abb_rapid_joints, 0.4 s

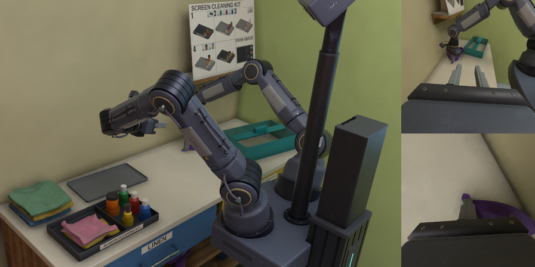R joints -8 59 -9 67 -7 50 -51, 620 -148 14, 8 11 -99, 84 -54 1, 0. L joints 32 23 18 99 47 73 -119, 466 158 263, 12 -94 -31, -99 -13 0, 32. Torso joints 502. Base. Camera -549 1070 854, 61 -68 -41, -72 -69 7
T_ROB_R: MoveAbsJ [-7.9,58.9,-9.4,67.3,-7.3,50.5,-50.6], vmax, fine, tool0;
T_ROB_R: g_MoveTo 0.0;
T_ROB_L: MoveAbsJ [32.1,23.3,18.4,98.7,47.1,73.3,-119.5], vmax, fine, tool0;
T_ROB_L: g_MoveTo 31.7;
Set_torso [502.2];
Set_base [0.0,0.0,0.0];

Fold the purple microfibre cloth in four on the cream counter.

T_ROB_R: MoveAbsJ [-11.9,59.1,-8.7,70.5,-9.2,49.9,-51.1], vmax, fine, tool0;
T_ROB_R: g_MoveTo 0.9;
Set_base [-0.1,0.0,0.0];
